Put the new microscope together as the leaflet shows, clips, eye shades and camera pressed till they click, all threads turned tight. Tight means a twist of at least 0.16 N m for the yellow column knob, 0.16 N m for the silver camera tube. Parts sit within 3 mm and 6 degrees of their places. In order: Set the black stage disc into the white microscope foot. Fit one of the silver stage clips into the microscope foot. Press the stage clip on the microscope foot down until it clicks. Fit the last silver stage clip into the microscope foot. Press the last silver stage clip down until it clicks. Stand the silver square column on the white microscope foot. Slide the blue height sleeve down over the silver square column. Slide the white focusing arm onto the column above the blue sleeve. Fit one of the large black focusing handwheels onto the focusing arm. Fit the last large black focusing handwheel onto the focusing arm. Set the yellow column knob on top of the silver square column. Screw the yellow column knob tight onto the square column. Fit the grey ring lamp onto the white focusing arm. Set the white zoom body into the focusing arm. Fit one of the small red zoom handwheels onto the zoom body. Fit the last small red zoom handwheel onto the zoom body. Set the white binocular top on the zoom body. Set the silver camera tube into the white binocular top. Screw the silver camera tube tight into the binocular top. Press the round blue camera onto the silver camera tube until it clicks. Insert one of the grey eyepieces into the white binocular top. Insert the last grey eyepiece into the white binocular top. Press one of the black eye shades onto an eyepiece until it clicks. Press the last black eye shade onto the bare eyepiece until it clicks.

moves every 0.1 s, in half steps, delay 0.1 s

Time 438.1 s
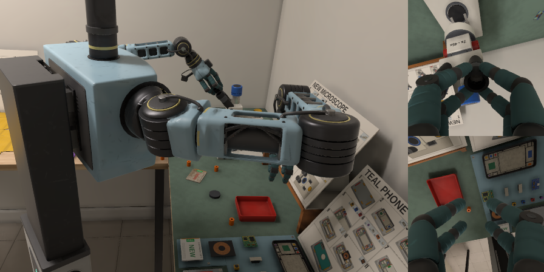C527 R562624446500600500487500401027t519479631i519522631m481521631r481478631e555560370 L523612579566574510505482598008t519512630i519487630m481490630r481511630e414581553

L510514499i502515494m502510496r502488495
Li502515494m502510496r502488495
Li502515494m502510496r502488495
Li502515494m502510496r502488495
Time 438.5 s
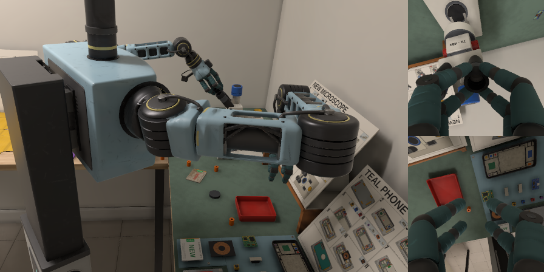C527 R562624446500600500487500401027t519479631i519522631m481521631r481478631e556560371 L523612579567574510505481598008t519512630i519487630m481490630r481511630e414582553

Li502515494m502510496r502488495
Li502515494m502510496r502488495
Li502515494m502510496r502488495
L506510497t500495498i500508497m500507497r500493497
L503506497t500499500i500501500m500501500r500499500
L500504497t500502500i500498500m500498500r500502500
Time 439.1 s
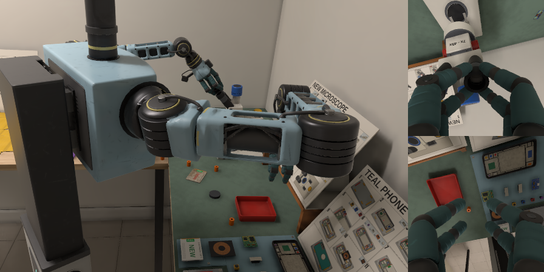C527 R562624446500600500487500401027t519479631i519522631m481521631r481478631e556560370 L524613579567574510505481598008t519512630i519487630m481490630r481511630e414582553

Lt499504500i500496500m500496500r500504500
L500504497t499507500i500493500m500492500r500507500
Lt499508500i500491500m500490501r500509501
Lt499508500i500495500r500509501
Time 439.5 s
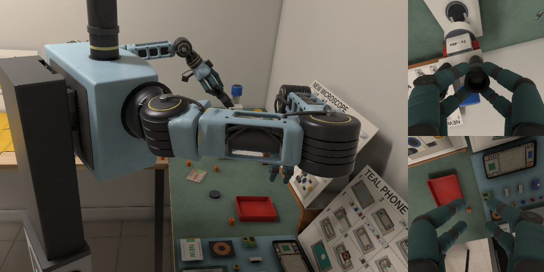C527 R563625446500600500487500401027t519479631i519522631m481521631r481478631e555560370 L524613579566574510506482598016t519516630i519484630m481486630r481514630e414581553

Lt500504501i500498501r500507501
Lt500500501m500498501r500502501
hold
L499498499
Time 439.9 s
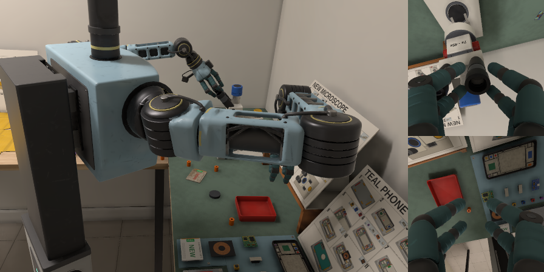C527 R563625446500600500487500401027t519479631i519522631m481521631r481478631e555560370 L524613578566574510506482598028t519523631i519478631m481479631r481523631e414581553

L499498499r500499500
L497496497
hold
hold
hold
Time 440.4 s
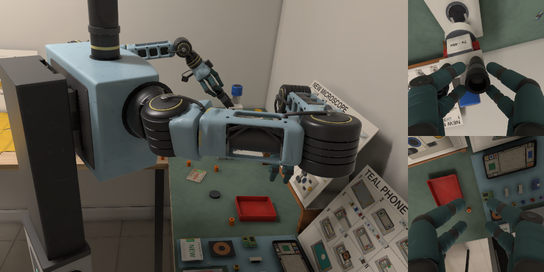C527 R563625446500600500487500401027t519479631i519522631m481521631r481478631e555560370 L524613578566574510506482598026t519521631i519479631m481478631r481522631e413581553

hold
L483482497t500510500i500490500m500490500r500510500
L469466494t500522500i500478500m500479500r500521500
L455446494
L449436491
